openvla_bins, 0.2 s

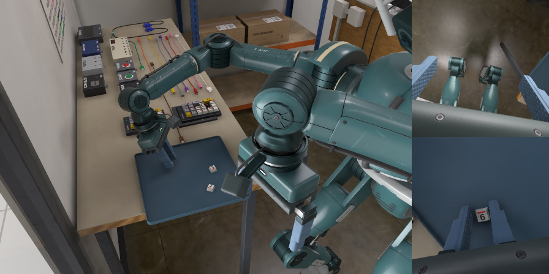R -101 65 929, 38 75 54, -17 63 -76, 24. L 98 118 506, 4 77 64, -53 -53 67, 110. Base. Camera 1465, -4 -77 -64

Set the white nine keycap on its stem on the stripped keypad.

128 128 128 128 128 128 42 128 128 128 128 128 128 255 128 128 128
